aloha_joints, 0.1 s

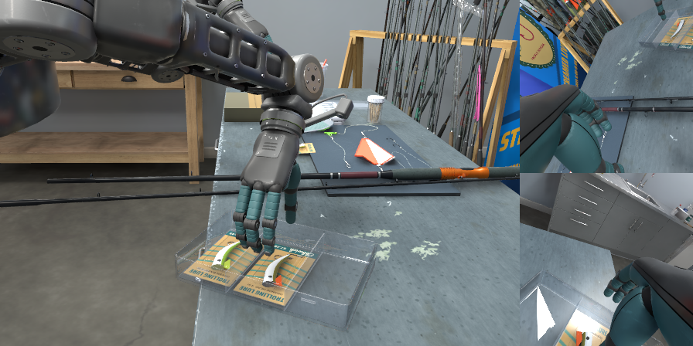R joints 111 42 -125 93 -89 105 -17, 525 -341 97, 5 -3 -100, -46 -89 0, 80, tips 15 -4 124, 21 91 126, 4 91 125, -13 92 122. L joints 57 46 -32 121 67 -94 6, 501 183 242, 12 12 -98, -71 70 0, 46, tips 15 -17 124, 21 -77 126, 4 -77 125, -12 -78 122. Torso joints 351. Base. Camera 471 -907 410, 5 93 -37, 100 -4 1
[1.003, 0.804, -0.565, 2.104, 1.174, -1.643, 0.112, 0.48, 0.015, -0.017, 0.124, 0.021, -0.077, 0.126, 0.004, -0.077, 0.125, -0.012, -0.078, 0.122, 1.945, 0.725, -2.173, 1.619, -1.545, 1.825, -0.305, 0.84, 0.015, -0.004, 0.124, 0.021, 0.091, 0.126, 0.004, 0.091, 0.125, -0.013, 0.092, 0.122, 0.351, 0.000, 0.000, 0.000]

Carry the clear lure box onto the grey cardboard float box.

[1.028, 0.694, -0.656, 2.067, 1.137, -1.601, 0.010, 0.48, 0.015, -0.016, 0.124, 0.021, -0.077, 0.126, 0.004, -0.078, 0.125, -0.012, -0.078, 0.122, 1.964, 0.748, -2.189, 1.668, -1.579, 1.812, -0.264, 0.65, 0.015, 0.006, 0.124, 0.021, 0.080, 0.126, 0.004, 0.079, 0.125, -0.013, 0.080, 0.122, 0.351, 0.000, 0.000, 0.000]
